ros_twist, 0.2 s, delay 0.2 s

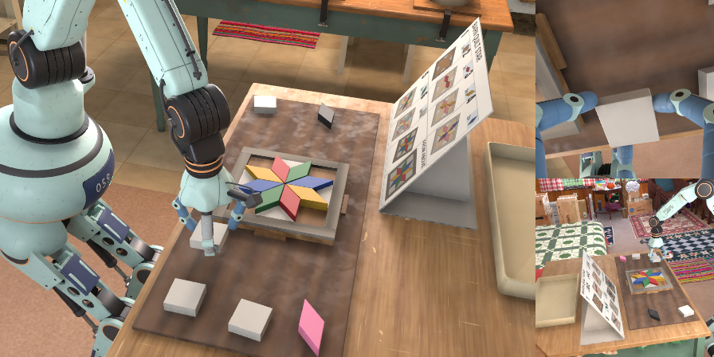R 400 -257 53, 5 4 -100, -70 -71 -6, 61, tips 0 -39 141, 33 19 140, -33 19 141. Base. Camera 639 -948 750, -16 77 -62, 97 23 4

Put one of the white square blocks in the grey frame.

twist: {linear: {x: 0.041, y: 0.223, z: -0.004}, angular: {x: 0.07, y: -0.10, z: 0.04}}
gripper: {position: 0.047}
thumb: {thumb_x: 0.000, thumb_y: 0.000, thumb_z: 0.000}
index: {index_x: 0.000, index_y: 0.000, index_z: 0.000}
middle: {middle_x: 0.000, middle_y: 0.000, middle_z: 0.000}
cmd_vel: {linear: {x: 0.000, y: 0.000}, angular: {z: 0.00}}
